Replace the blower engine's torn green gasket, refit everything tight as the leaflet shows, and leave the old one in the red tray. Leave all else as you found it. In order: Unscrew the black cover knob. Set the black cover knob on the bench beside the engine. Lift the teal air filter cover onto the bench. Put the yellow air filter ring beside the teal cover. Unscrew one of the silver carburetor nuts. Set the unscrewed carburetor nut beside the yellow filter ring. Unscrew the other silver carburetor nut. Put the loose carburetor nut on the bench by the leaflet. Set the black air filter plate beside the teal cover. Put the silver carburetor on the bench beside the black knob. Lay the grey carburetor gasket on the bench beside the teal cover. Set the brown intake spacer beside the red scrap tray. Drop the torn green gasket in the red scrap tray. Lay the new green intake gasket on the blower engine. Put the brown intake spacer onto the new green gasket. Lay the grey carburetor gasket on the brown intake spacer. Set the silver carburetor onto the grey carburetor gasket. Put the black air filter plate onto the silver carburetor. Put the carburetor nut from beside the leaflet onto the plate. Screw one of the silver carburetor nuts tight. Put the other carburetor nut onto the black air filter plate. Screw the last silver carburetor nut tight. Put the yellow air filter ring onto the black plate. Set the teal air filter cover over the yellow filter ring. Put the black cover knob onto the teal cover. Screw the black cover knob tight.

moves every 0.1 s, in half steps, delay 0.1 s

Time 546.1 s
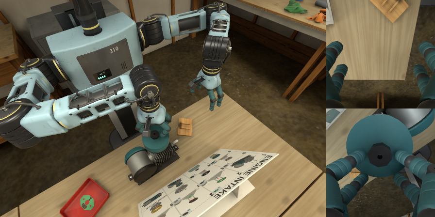C552 R485622322500600500400500510038t519473631i519527631m481526631r481473631e412575302 L535626360500600500446500584100t519558631i519442631m481442631r481558631e550582434

hold
R497498499t500505500i500495500m500495500r500504500
hold
R498498501499502498500t500505500i500495500r500504500
R500498500499510498500t500505500i500495500m500495500r500504500
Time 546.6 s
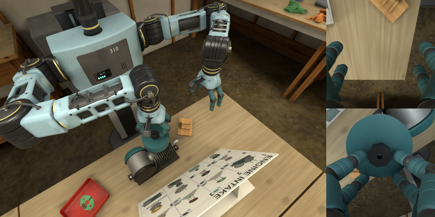C552 R485622322500600500400500509032t519476631i519524631m481523631r481476631e411575302 L535626360500600500446500584100t519558631i519442631m481442631r481558631e550582434

R506500498499548498500t499500500i500495500r500504500
R511500494500592500500t500501500i500499500m500499500r500502500e513492508
R514500491500628500500t500514495i500479492m500481492r500519493e514488510
R515500489500644500500t500528487i500461478m500463478r500537479e514486510
